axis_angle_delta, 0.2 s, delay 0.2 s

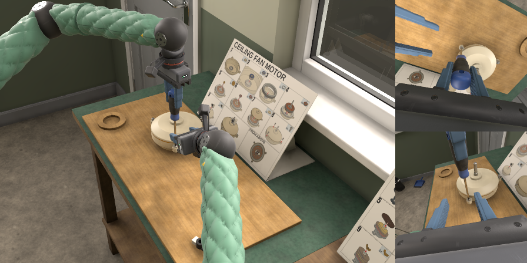R 735 -27 163, 2 91 -41, 100 -3 0, 52. L 752 57 224, 0 0 -100, -14 99 0, 32. Base. Camera 259 -941 936, 40 70 -60, 87 -50 0

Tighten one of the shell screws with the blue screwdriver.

right position: 0.0 0.0 0.0
left position: 0.0 0.0 -0.3; rotation: 0.00 0.00 -1.00 50.4; gripper: 2.3
base: 0.0 0.0 0.0
